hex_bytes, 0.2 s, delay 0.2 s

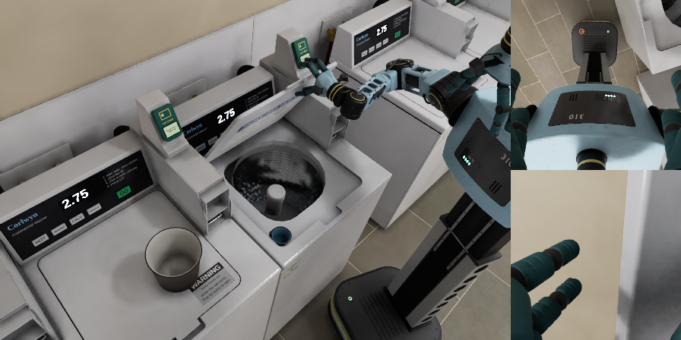R 209 790 1105, -64 -2 77, 0 100 2, 96, tips 18 -20 131, 19 92 115, -19 93 114, -19 -20 131. L 489 513 624, 0 100 0, -36 0 93, 112, tips 19 66 131, 19 -66 131, -19 -66 131, -19 66 131. Camera 2127, 5 77 64, 100 -7 0

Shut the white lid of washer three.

81495B61881B7F97FC434800800800800800800800800800800800800800800800800800800000800800800800800800800800800800800800
